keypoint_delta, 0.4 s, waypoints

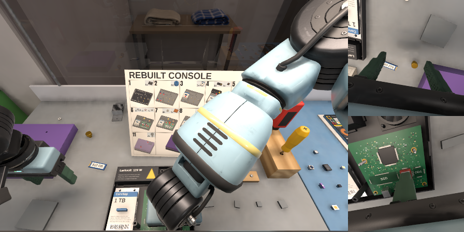R 0 485 76, 0 100 0, 100 0 2, 0. L -309 410 154, 0 100 0, -100 0 -1, 78. Base. Head 0 48. Camera 522, 0 74 68, 100 0 0

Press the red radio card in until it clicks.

R500511501496500500505500500 L500500500504500500495500499
